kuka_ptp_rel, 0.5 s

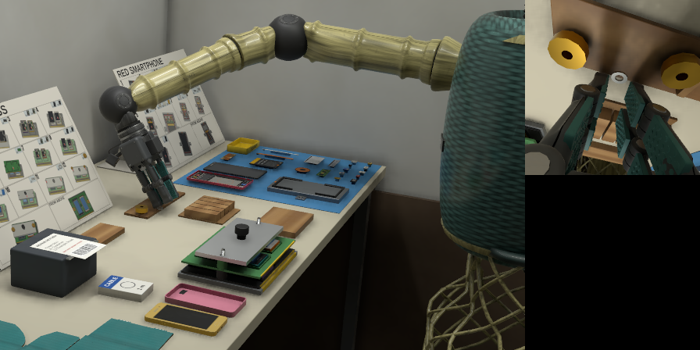R joints 96 15 65 64 132 90 -127, 809 5 839, -51 11 -85, -21 -98 0, 20. Torso joints 594. Base. Camera 373 1862 1494, 11 -95 -30, -99 -13 7

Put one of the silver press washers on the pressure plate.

PTP_REL {A1 0.02, A2 0.50, A3 -0.03, A4 1.48, A5 -0.17, A6 -0.75, A7 0.71}
